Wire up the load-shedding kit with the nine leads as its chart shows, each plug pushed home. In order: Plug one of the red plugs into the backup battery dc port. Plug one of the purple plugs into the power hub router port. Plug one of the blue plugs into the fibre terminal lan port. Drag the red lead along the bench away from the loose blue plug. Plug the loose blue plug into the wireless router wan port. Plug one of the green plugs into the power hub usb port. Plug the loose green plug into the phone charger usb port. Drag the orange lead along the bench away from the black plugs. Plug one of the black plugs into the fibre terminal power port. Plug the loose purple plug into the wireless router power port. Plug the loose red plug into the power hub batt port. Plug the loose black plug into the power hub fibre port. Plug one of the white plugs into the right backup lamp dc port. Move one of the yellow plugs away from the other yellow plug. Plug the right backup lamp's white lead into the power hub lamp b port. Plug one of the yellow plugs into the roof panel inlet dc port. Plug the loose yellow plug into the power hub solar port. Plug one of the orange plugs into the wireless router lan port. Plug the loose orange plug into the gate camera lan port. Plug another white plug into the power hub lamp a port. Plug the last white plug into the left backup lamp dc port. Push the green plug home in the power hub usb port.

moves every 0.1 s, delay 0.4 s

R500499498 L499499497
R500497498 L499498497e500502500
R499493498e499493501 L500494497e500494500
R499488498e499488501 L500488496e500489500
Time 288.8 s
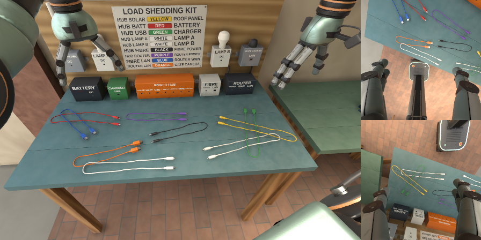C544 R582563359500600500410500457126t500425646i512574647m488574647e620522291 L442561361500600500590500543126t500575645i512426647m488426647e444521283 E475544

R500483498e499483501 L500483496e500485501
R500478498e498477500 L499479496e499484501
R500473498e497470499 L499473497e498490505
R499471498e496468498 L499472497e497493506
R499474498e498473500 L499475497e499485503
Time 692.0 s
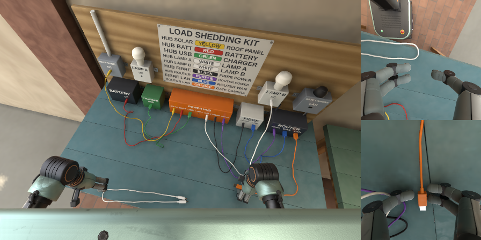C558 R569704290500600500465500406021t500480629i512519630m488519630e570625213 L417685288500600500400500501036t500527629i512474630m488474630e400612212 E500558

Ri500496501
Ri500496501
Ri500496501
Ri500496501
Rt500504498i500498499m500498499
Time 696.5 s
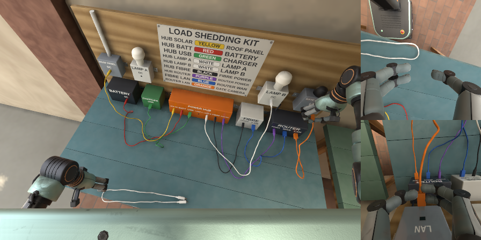C558 R636656346500600498403500525007t500486629i512508630m488513630e612601271 L416685288500600500400500501036t500527629i512474630m488474630e399611211 E500558

hold
hold
R501497504
R502496509501500500500
R502497511
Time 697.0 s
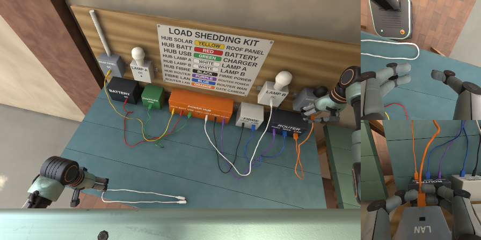C558 R636656345500600498403500525007t500486629i512508630m488513630e612602271 L417685288500600500400500501036t500527629i512474630m488474630e399611212 E500558

R502498510
R502499507501499500500
R501499503
R501500502
R501501502
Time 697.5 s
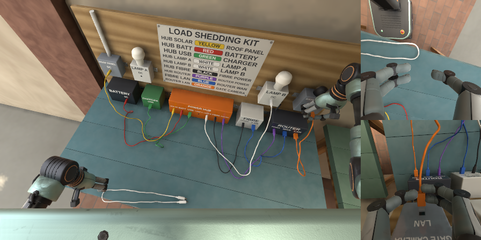C558 R637655349499600499403500525007t500486629i512508630m488513630e610600276 L416685288500600500400500501036t500527629i512474630m488474630e399611211 E500558

R500500503
R500499503
R501497506
R502497508
R502497510
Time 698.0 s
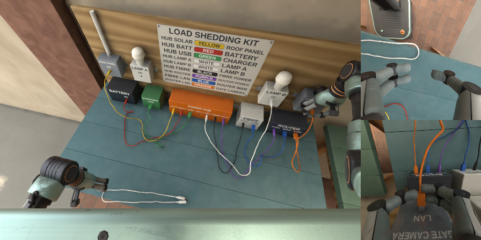C558 R638656352499600499403499524007t500486629i512508630m488513630e609599278 L416685288500600500400500501036t500527629i512474630m488474630e399611211 E500558

R502497511
R503497513
R503497514
R503496512501500499500
hold
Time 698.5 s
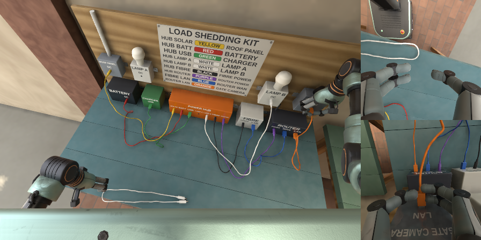C558 R638656355499600498403499524007t500486629i512508630m488514630e608597283 L417685288500600500400500501036t500527629i512474630m488474630e400612212 E500558

Rt500520486i500484491m500482490
hold
R502497511
R501498504
R499499497
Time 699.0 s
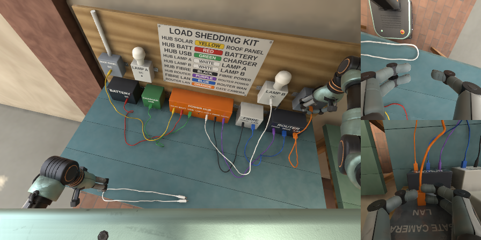C558 R639656357499600498403500525007t500486629i512508629m488514631e607596287 L417685289500600500400500501036t500527629i512474630m488474630e400612213 E500558

R499499496
hold
hold
hold
hold
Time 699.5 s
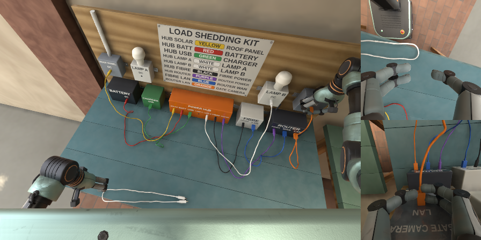C558 R638655354500600499403500525007t500486630i512508630m488513631e608598281 L416685288500600500400500501036t500527629i512474630m488474630e399612211 E500558

hold
Rt500518486i500486491m500484490
Rt500508494i500497496m500494495
Rt500494499i500512500m500507499
R499496496501500500500t500487500i500515501m500513500
R499488492505500499500t500485501i500518502m500513500
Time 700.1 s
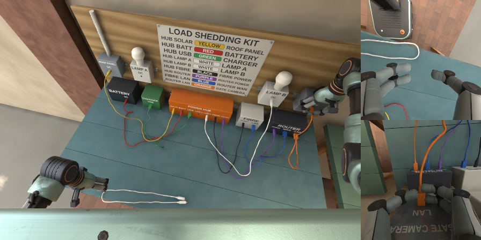C558 R638655354500600499403500525007t500486630i512508630m488513631e608598281 L416685288500600500400500501036t500527629i512474630m488474630e399611211 E500558

R498481485508500498500t500491501i500511501m500508500
R494483470508501498500t500497500i500505500m500503500
R489489457506501498500i500501500
R482497450504505499500t500501500
R475503449502511500500
R467513453500518502500
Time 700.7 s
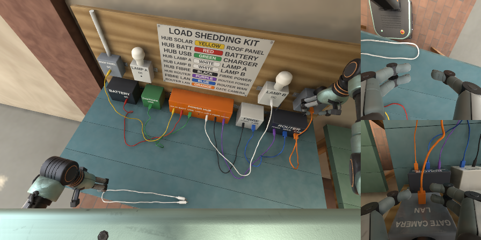C558 R638650350502600507403500525037t500472630i512526631m488526630e616600267 L417685288500600500400500501036t500527629i512474630m488474630e399611211 E500558

R462520457499523502500
R461524459498526502500
R463524460498526502500
R462524459498526503500
R462524459498526503500
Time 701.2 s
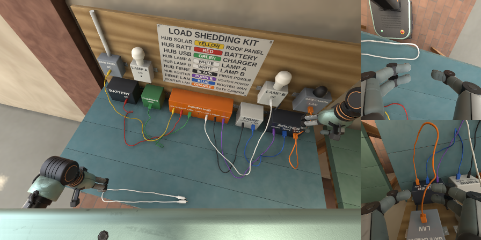C558 R625653326506599510410501543036t500473630i512526631m488527631e629590240 L416685288500600500400500501036t500527629i512474630m488474630e399612212 E500558

R462525458498527502500m500499500
R462524459499527502500
R462524459499527502500
R461525458499527502500
R462525458499526502500
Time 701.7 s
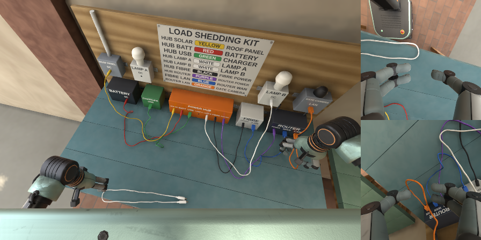C558 R605666305506600505439500579036t500473630i512526631m488527631e623597226 L416685288500600500400500501036t500527629i512474630m488474630e399612212 E500558

R463524459499526503500
R463524460500526503500
R465522463500524502500
R472518469500519502500
R480513478500514501500
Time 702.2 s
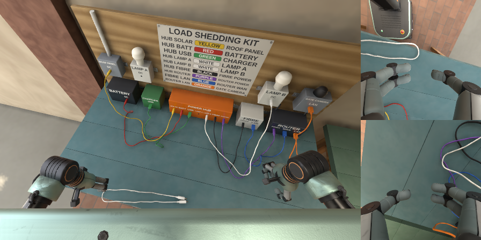C558 R585679284503600501484500599036t500473630i512526631m488526630e600610205 L417685288500600500400500501036t500527629i512474630m488474630e400612212 E500558

R490507488
hold
R501500500500500500500
hold
R500500500
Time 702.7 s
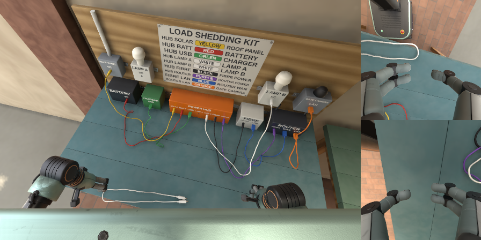C558 R571689268500600500519500598036t500473630i512526631m488526630e579611192 L417685288500600500400500501036t500527629i512474630m488474630e400612212 E500558

B501505500
B503516500
B505529500
B507540501
B508549501
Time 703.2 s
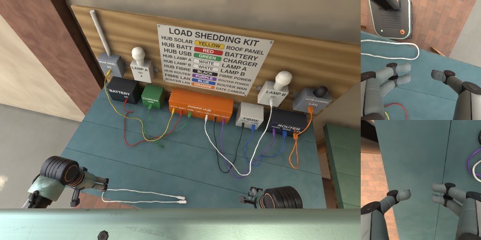C558 R570689268501600500520500598036t500473630i512526631m488526630e577611191 L417685288500600500400500501036t500527629i512474630m488474630e399612212 E500558

B510558501
B511563501
B511565501
B511565500
B511564500
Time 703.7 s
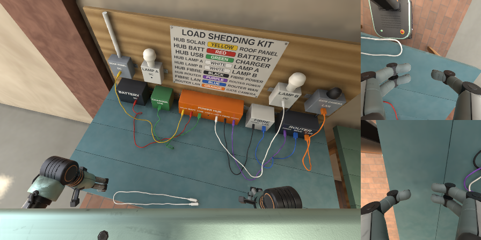C558 R570689268500600500519500598036t500473630i512526631m488526630e574611192 L416685288500600500400500501036t500527629i512474630m488474630e395611213 E500558

B510559501
B508552501
B507542501
R503500499500500501500 B505531500
B504520500
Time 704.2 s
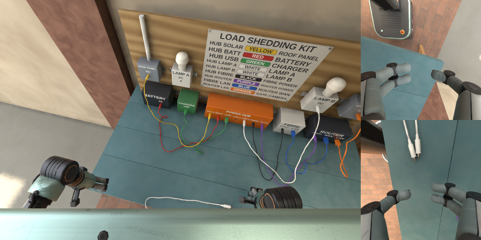C558 R571689268501600500519500598036t500473630i512526631m488526630e576611192 L417685288500600500400500501036t500527629i512474630m488474630e397612212 E500558

hold
hold
hold
hold
R498499500
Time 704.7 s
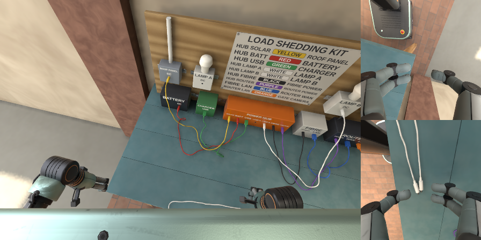C558 R571689268500600500519500598036t500473630i512526631m488526630e581611191 L418685288501600500400501501036t500527629i512474630m488474630e402612212 E500558

hold
hold
hold
hold
hold
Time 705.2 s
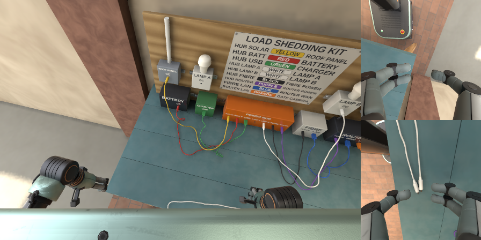C558 R570689268500600500519500598036t500473630i512526631m488526630e578611192 L416685288500600500400500501036t500527629i512474630m488474630e399612212 E500558

R502501500i500499500m500499500
R508505499t500505500i500495500m500495500
R516511498
R521515496i500495500m500495500
R523516496500499500500t500503500i500496500
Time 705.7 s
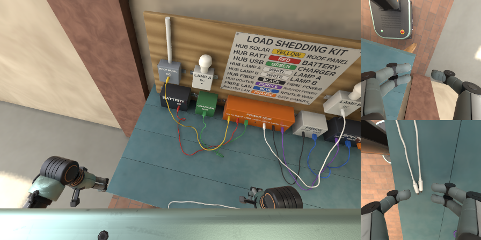C558 R570689268500600500519500598036t500473630i512526631m488526630e579611192 L416685288500600500400500501036t500527629i512474630m488474630e400612212 E500558

R523516496
R521516497t500500499m500498500
R514516498t500505497i500494498m500494498
R505515499t500500499i500498499m500499499
R498512500t500500501i500501501m500501501
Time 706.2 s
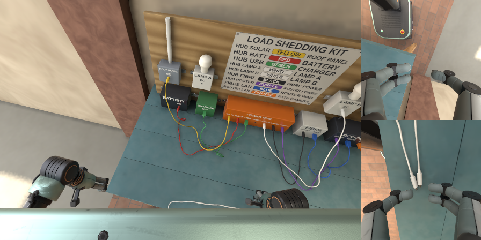C558 R579696267500600500519500598024t500478630i512520631m488520630e591608194 L417685288500600500400500501036t500527629i512474630m488474630e400612212 E500558

R493508501i500503501
R488503502m500502501
R486501502
R485500503
R485500503
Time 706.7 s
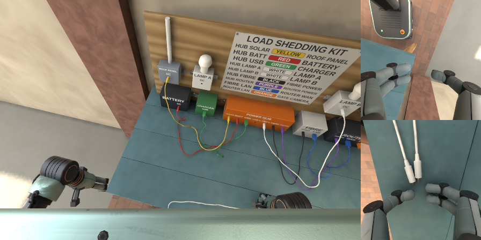C558 R583703266500600500518500598021t500480629i512518630m488518630e590610196 L417685288500600500400500501036t500527629i512474630m488474630e400612212 E500558

R485500503
R486500502
R488502501
R491503500
R495503499
